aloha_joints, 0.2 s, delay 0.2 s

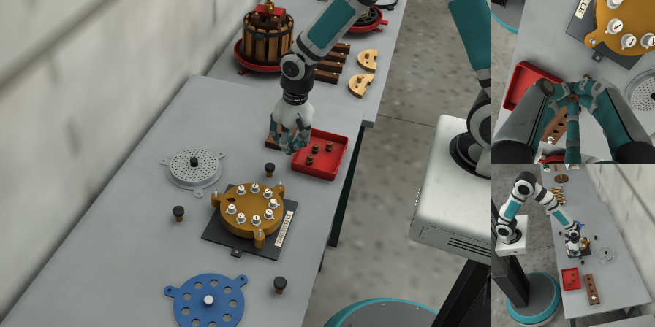R joints 9 28 122 1 29 12, 490 -69 149, 0 1 -100, 93 -37 0, 11, tips 0 -13 146, 13 -4 146, 9 11 146, -8 11 146, -12 -4 146. Torso joints 833. Base. Camera 230 870 1010, 27 -67 -69, -92 -39 2
[0.165, 0.490, 2.136, 0.013, 0.514, 0.207, 0.07, 0.000, -0.013, 0.146, 0.013, -0.004, 0.146, 0.009, 0.011, 0.146, -0.008, 0.011, 0.146, -0.012, -0.004, 0.146, 0.833, 0.000, 0.000, 0.000]

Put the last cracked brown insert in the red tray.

[0.429, 0.486, 2.207, -0.003, 0.448, -0.044, 0.00, 0.000, -0.001, 0.139, -0.004, 0.001, 0.135, -0.001, -0.002, 0.135, 0.002, -0.003, 0.135, 0.004, 0.002, 0.134, 0.833, 0.000, 0.000, 0.000]
